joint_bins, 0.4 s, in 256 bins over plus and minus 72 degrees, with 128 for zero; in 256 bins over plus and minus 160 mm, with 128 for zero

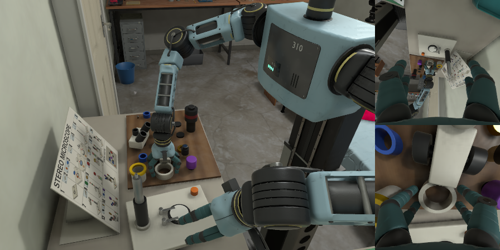R joints 70 37 -117 88 -109 51 71, 422 -189 36, 0 0 -100, -99 16 0, 73, tips 18 -44 131, 19 45 131, -19 45 131, -19 -44 132. L joints 116 79 -121 107 -57 67 25, 443 274 347, 6 -54 -84, 99 11 0, 112, tips 19 66 131, 19 -66 131, -19 -66 131, -19 66 131. Torso joints 858. Base. Camera 623 567 811, -29 -75 -59, -93 36 1

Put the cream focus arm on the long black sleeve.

128 128 128 127 128 128 128 139 128 134 128 128 122 128 128 122 127 128 133 128 128 128 128 128 128 128 128 255 128 128 128 128 128 128 128 128 128 128 128 128 128 128 128 128
